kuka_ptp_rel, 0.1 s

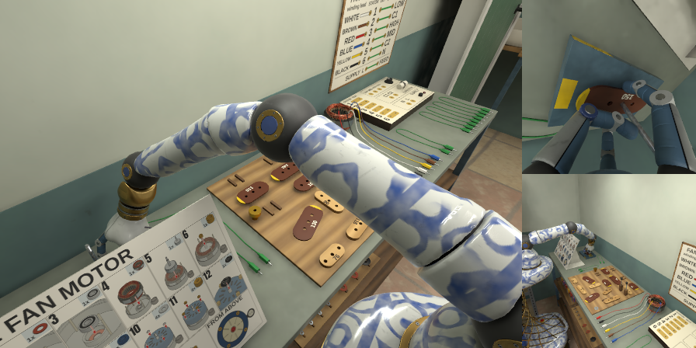R joints 14 74 33 60 -5 47 -78, 681 137 31, 8 46 -88, 21 86 47, 51, tips 0 29 102, 30 14 149, -36 17 148. Torso joints 584. Base. Camera 211 252 632, 43 -62 -65, -82 -58 0

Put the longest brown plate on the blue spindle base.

GRIP(36.6)
